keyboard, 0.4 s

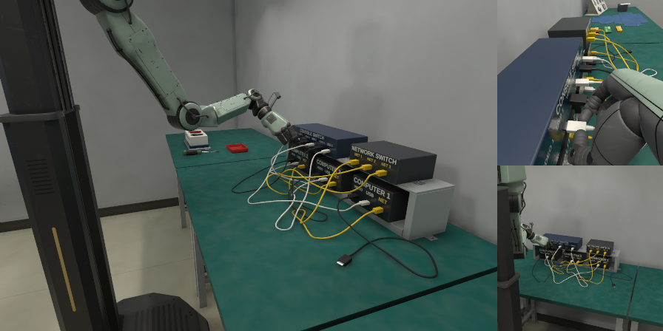R 191 264 1153, 61 78 14, 19 3 -98, 2, tips 21 41 128, 24 70 130, 8 54 76, -13 51 68. Base. Camera 1211, -1 30 95, 100 2 0

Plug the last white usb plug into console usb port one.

> d1 l1 x2 index 1 -2 0 ring 0 1 0
